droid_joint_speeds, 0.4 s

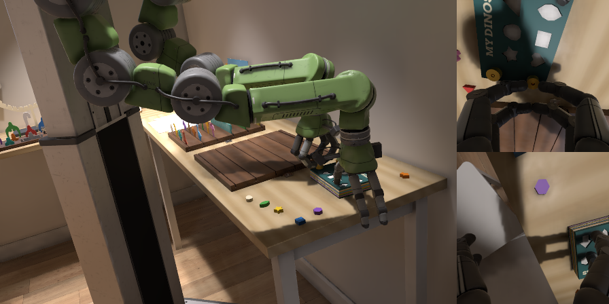R joints -23 8 48 32 150 106 57, 526 3 0, -1 5 -100, -38 92 5, 126, tips 19 -94 133, 18 94 133, -18 94 134, -18 -94 134. L joints -5 -35 77 50 37 -121 93, 405 189 17, -10 9 -99, -69 -73 0, 14, tips 18 15 130, 18 -15 131, -18 -8 128, -18 8 128. Torso joints 723. Base. Camera 593 -839 454, -36 87 -34, 93 33 -16

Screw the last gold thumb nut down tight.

[0.00, -0.03, 0.10, -0.09, 0.01, -0.02, 0.01, 0.00, 0.000, 0.000, 0.000, 0.000, 0.000, 0.000, 0.000, 0.000, 0.000, 0.000, 0.000, 0.000, -0.03, 0.02, -0.34, 0.48, -0.19, 0.15, -2.25, 1.00, 0.000, -0.011, -0.005, 0.000, 0.011, -0.005, 0.000, 0.011, -0.004, 0.000, -0.011, -0.004, -0.008, 0.000, 0.000, 0.000]
